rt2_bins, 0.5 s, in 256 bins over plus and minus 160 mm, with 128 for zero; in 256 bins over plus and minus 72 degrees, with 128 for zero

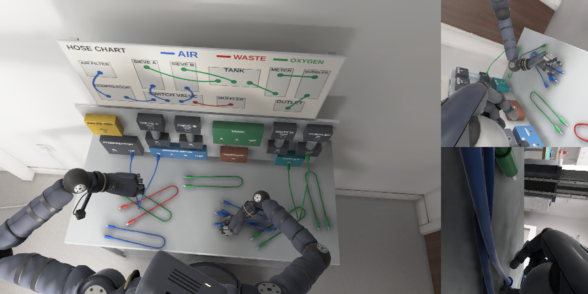R 365 -79 12, 5 79 -61, -100 7 0, 14, tips 15 26 124, 15 67 126, 6 43 74, -10 40 66, -22 39 59. L 403 225 369, 42 -8 -90, 17 99 0, 19, tips 15 -23 124, 15 -71 125, 6 -44 74, -10 -40 66, -22 -39 60. Base. Camera 83 -102 1442, 42 4 -91, 8 -100 -1

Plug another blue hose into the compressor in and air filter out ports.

0 130 131 127 128 128 128 219 128 128 128 128 128 128 128 128 128 128 128 128 128 128 128 128 128 128 128 128 128 206 128 128 128 128 128 128 128 128 128 128 128 128 128 128 128 128 128 128
